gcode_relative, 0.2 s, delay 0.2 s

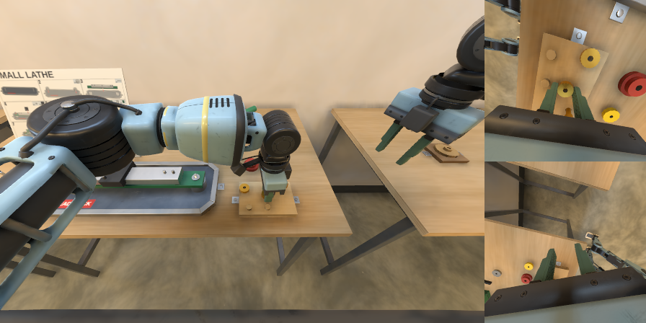R 466 -337 190, 1 1 -100, -89 -46 -1, 37. L 458 -71 39, 0 -1 -100, 100 6 0, 29. Base. Head 0 46. Camera 198 0 441, 69 0 -72, 0 -100 0

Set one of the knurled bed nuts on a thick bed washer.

T2 G91 G1 X-5.0 Y27.1 Z11.9 A0.0 B-0.1 C10.1 S0.0
